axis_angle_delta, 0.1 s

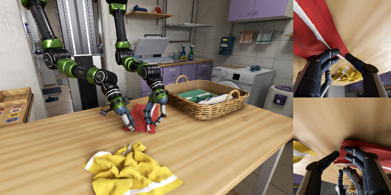R 591 68 902, 17 38 -91, -95 30 -5, 13, tips 0 -16 146, 12 15 146, -12 14 146. L 620 163 914, 21 -36 -91, 92 38 6, 14, tips 0 16 146, 12 -15 147, -12 -15 146. Base. Camera 1123 -159 1263, -81 46 -36, 50 87 0

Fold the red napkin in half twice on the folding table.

right position: 0.0 0.0 -0.1; gripper: 1.4; thumb: 0.0 0.0 0.0; index: 0.0 0.1 0.0; middle: 0.0 0.0 0.0
left position: -0.1 0.0 -0.4; thumb: 0.0 0.0 0.0; index: 0.0 0.0 0.0; middle: 0.0 -0.1 0.0
base: 0.0 0.0 0.0
